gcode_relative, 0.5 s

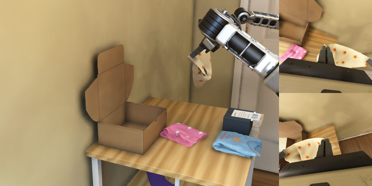R 595 -164 321, 64 36 -68, 30 -93 -20, 3. L 529 41 319, 73 9 -68, 31 -93 20, 2. Base. Camera -257 1237 652, 64 -69 -34, -74 -68 0

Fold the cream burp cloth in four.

T1 G91 G1 X-4.8 Y-7.8 Z14.6 A1.6 B2.5 C0.7 S31.5
T2 G91 G1 X-0.7 Y-0.2 Z1.7 A0.0 B0.0 C0.0 S1.7
